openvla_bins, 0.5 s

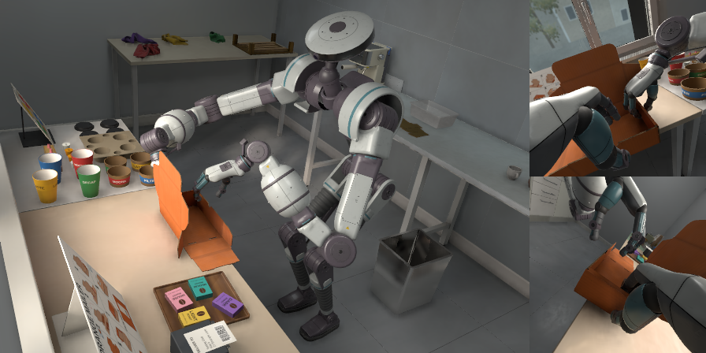R -354 104 1814, -6 93 36, 53 34 -78, 6, tips 23 47 152, 29 73 153, 6 73 153. L -207 63 1758, -37 73 57, 82 -2 57, 65, tips 21 -15 153, 30 -101 155, 6 -101 154. Base. Camera 1784, 11 -87 -48

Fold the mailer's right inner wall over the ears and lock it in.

129 128 129 129 123 126 0 128 128 128 128 127 128 128 127 128 94 99 177 139 125 144 141 128 128 128 128 128 128 128 128 128 128 128 128
